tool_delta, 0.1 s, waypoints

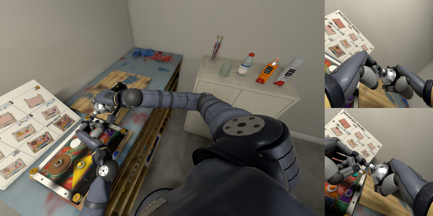R -279 425 364, -42 89 19, -83 -46 31, 32, tips 11 23 122, 19 75 124, 4 65 124, -12 70 121, -28 102 103. L -288 401 298, 1 -9 100, 97 25 2, 0, tips 21 -44 81, 17 -50 125, 6 -43 75, -10 -40 66, -22 -39 60. Base. Head -40 49. Camera 1497, 0 75 66, 100 0 0

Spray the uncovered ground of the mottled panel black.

R473502496499500498485t505526493i501485498m501496498r500497499l500500500 L501515535499500500500t501500500i498494501m500500500r500500500l500501501 B500500500 E499500
